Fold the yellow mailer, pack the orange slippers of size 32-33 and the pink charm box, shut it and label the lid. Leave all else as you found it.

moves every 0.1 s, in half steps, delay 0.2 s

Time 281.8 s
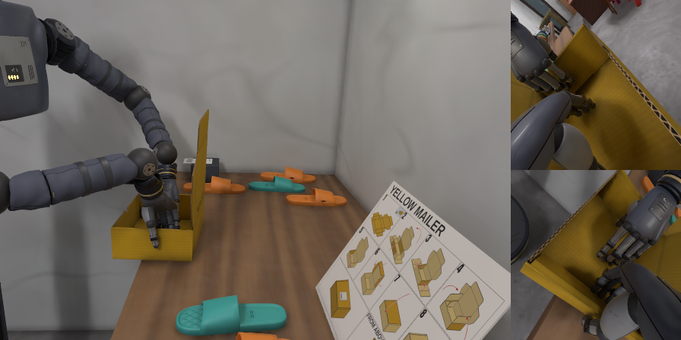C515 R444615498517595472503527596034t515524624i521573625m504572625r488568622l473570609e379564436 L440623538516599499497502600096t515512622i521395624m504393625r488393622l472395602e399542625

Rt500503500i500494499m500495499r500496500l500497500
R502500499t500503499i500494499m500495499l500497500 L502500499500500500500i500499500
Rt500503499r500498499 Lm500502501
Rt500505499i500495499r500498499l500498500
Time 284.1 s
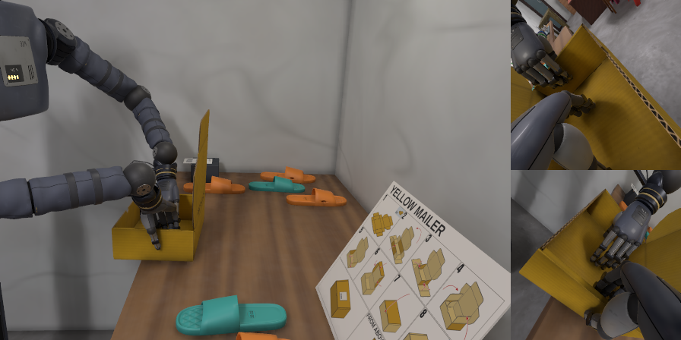C515 R445615496517598500499500600017t515532623i520564626m504564626r487562621l472559609e374565431 L440623538517599499497501600096t515509623i521394624m504394625r488393622l472395602e399542625

R502508487522498502500t503523491i499482493r501495498l501499500
R503506489514500501500
R502506492i499481493m500487495r500494498l501497499
Rt502523491i499480493l500496499
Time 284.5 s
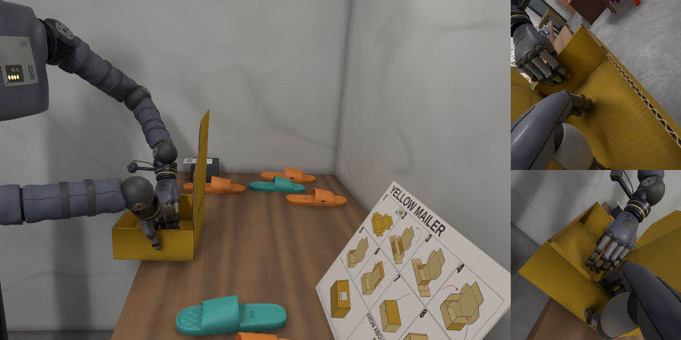C515 R445615495517597516496484599015t516534622i521565626m505564626r488563622l472561610e371566430 L440623538517599499497501600096t515509623i521394624m504394625r488393622l472395602e399542625

Rt503524490m500487494 Lt503499501
hold
Rt503526489i499481492r501494498l501497499
Lt503499500
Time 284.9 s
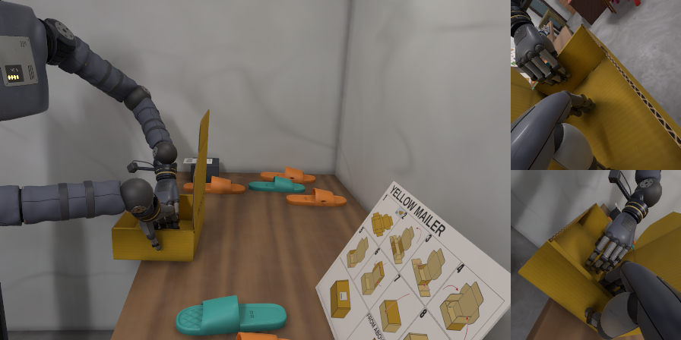C515 R445615495517597517496483598013t516535622i521563626m504563626r487562621l472560610e371566430 L440623538517599499497501600096t515508623i521394624m504394625r488393622l472395602e399542625

Rt503527488i499480492m500488494r501494498
hold
Rr500494498l501496499
hold
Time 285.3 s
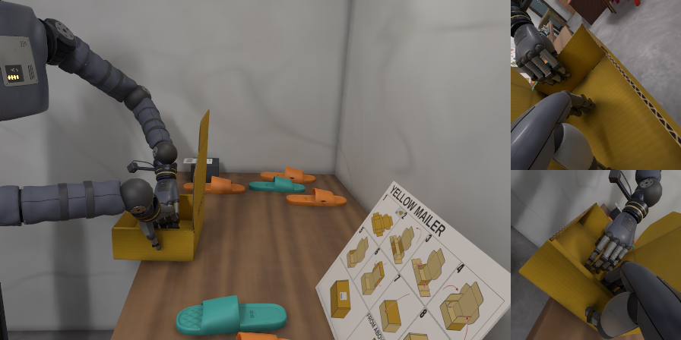C515 R445615495517597517496483598010t516536622i521561625m504561625r488561621l472560609e371566429 L440623538517599499497501600096t516509623i521394624m504394625r488393622l472395602e400542625

hold
hold
hold
hold
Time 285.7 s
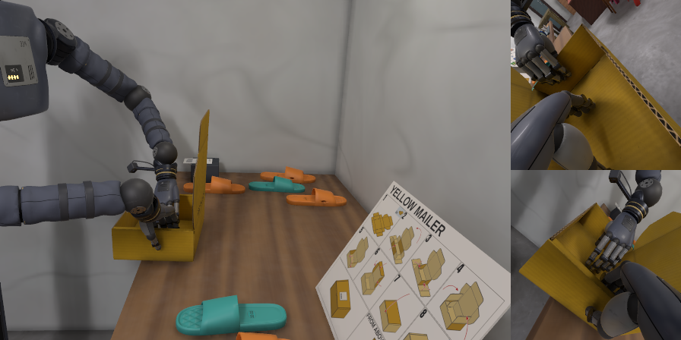C515 R445615495517597517496483598008t516537621i521559625m503560624r487560621l472560609e370566429 L440623538517599499497501600096t516509623i521394624m504394625r488393622l472395602e400542625

hold
hold
Rt502524489i499485493m501492496r501495498l500496499
hold
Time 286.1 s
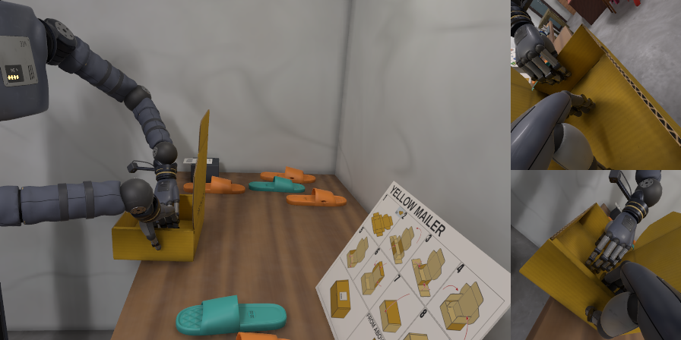C515 R445615494517597517496483598007t516537621i521559624m503559624r487559621l472559609e370566429 L440623538517599499497501600096t516509623i521394624m504394625r488393622l472395602e399542625

hold
hold
Rt502526489i498484494m501490497r500496499l501495499
hold
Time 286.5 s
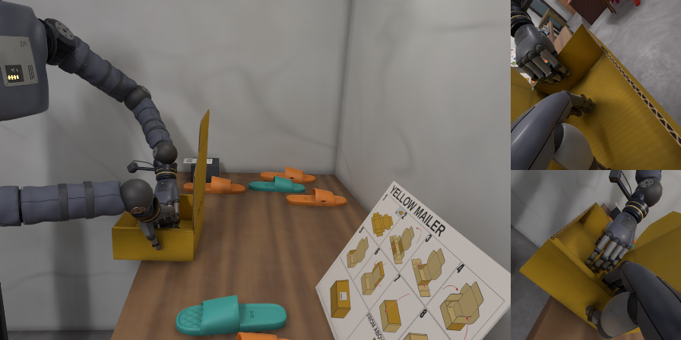C515 R445615494517597517496483599005t516538621i522557624m504558623r488558620l472559609e370566429 L440623538517599499497501600096t516509622i521394624m504394625r488393622l472395602e399542625

hold
Rt503525489r500495499l501494499
hold
R503506501500500500500
R506510503498500501500r501494498l502494498
R506510506489502501500
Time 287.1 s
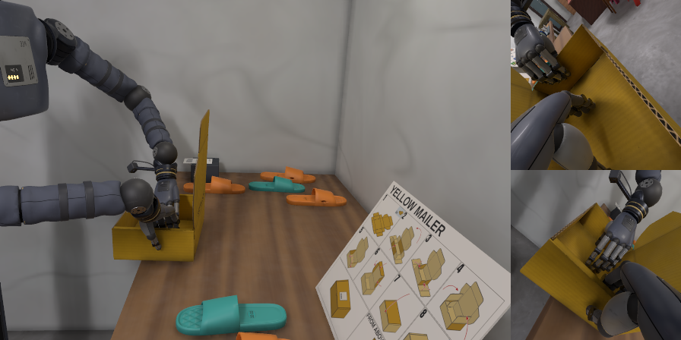C515 R445615494517597517495483598003t516538622i520556624m505557624r487558621l471558610e371566429 L440623538517599499497501600096t516509622i521394624m504394625r488393622l472395602e399542625

R505508509478506501500
R505508509470508500500
R503508510468508499500
R502508508468508499500
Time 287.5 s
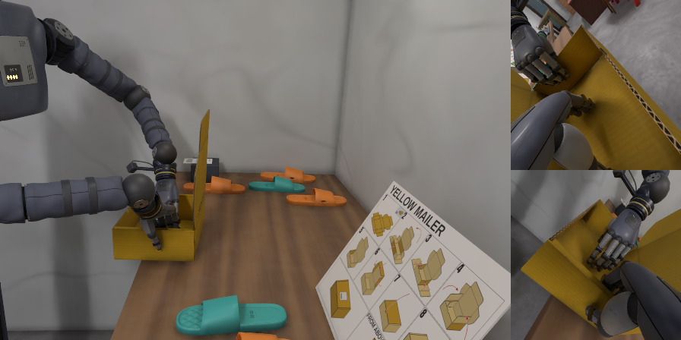C515 R445615495517598509496492600003t516537622i520556624m505556624r488556621l472556609e373565430 L440623538517599499497501600096t516509622i521394624m504394625r488393622l472395602e399542625

R503508505468508499500t503528487i500487494m500494497
R503506501470508500500
R502506499475506500500t503529486r500497499l500500501
R503504496488504499500
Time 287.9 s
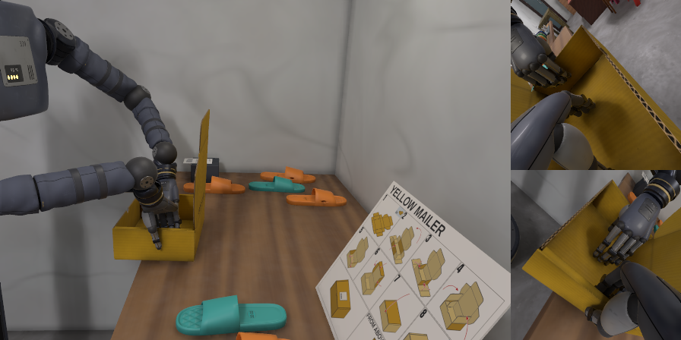C515 R445615495518597485500515599004t516536623i520555624m505555624r488555620l473554608e377564432 L440623538517599499497501600096t517509623i521394624m504394625r488393622l472395602e399542625

R503504496507500501500l500502501
R502504495521498500500
R502504495523496501500
R501504493524496503500t503532485i500485494m500491497l500498499
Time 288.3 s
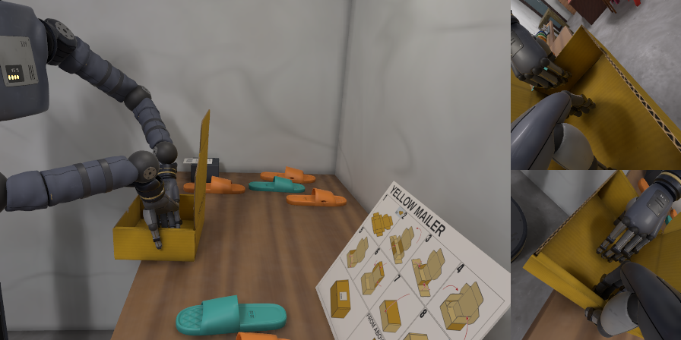C515 R446615495518596480502520598004t516536623i520555623m505556623r488555620l473554609e377564433 L440623538517599499497501600096t517508623i521394624m504394625r488393622l472395602e399542625

R501504493526496502500
R502504492526496502500
R501506490523498501500
R501506490523498501500
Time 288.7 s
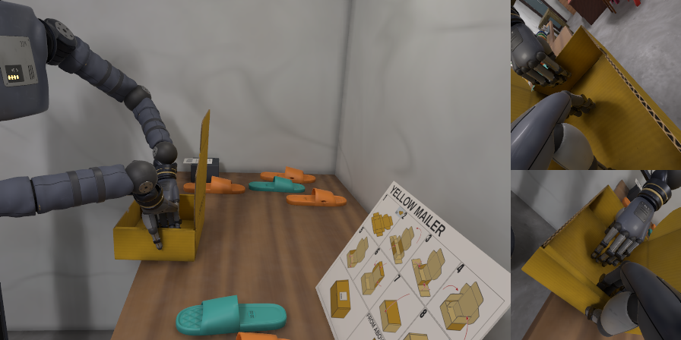C515 R446615495518598497498504600004t516537623i522555624m505556624r488556621l473555609e375564430 L440623538517599499497501600096t517509623i521394624m504394625r488393622l472395602e399542625

R501508490523498501500t503530486i497484493r501494498l501497499
R502508492517498502500 Lt501499500
hold
Rt503528487i500482492m500489495r501492497l502494498
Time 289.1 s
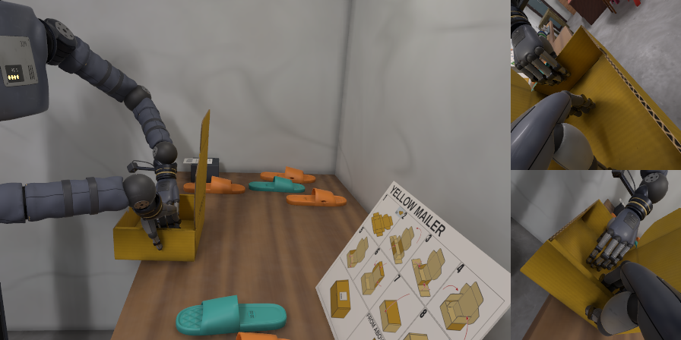C515 R446615494517597516495485599003t516538622i520556625m505557625r488557621l472558610e372565429 L440623538517599499497501600096t516508623i521394624m504394625r488393622l472395602e399542625

R503506496502504499500
Lt502499501
hold
hold
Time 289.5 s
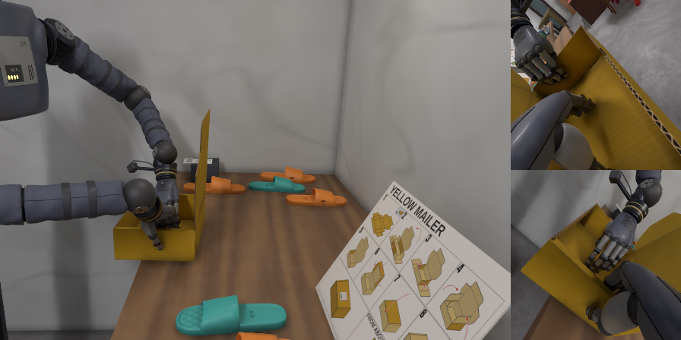C515 R445615494517597518494483598003t515538623i516556624m504556625r488557621l472558610e372565429 L440623538517599499497501600096t516508622i521394624m504394625r488393622l472395602e399542625

hold
hold
hold
hold
hold
hold
hold
hold
Rt503528487i503481492l501495498
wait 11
Rt502527487i503481491m500489494
hold
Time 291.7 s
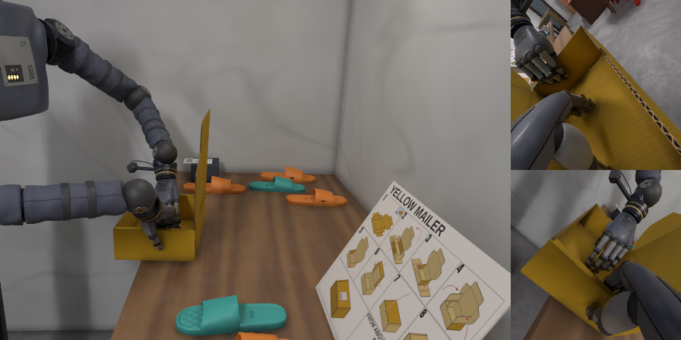C515 R445615494517597518494483598003t515538623i517556625m504556625r488557622l472558609e372565429 L440623538517599499497501600096t516508623i521394624m504394625r488393622l472395602e399542625

Ri502482492
Ri499486494m501490495
R502506495500502500500i496489495
Ri494491496
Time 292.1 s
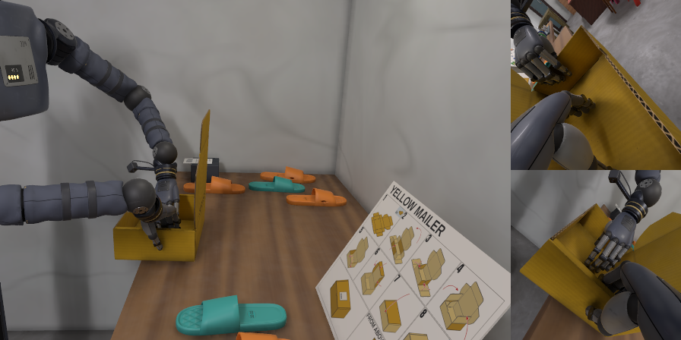C515 R446615495517597518495483598003t516537623i527555625m503556625r488556621l472558609e372565429 L440623538517599499497501600096t516508623i521394624m504394625r488393622l472395602e399542625

Ri497487495m502490495
Rt502527488i498485494l502495499
hold
hold
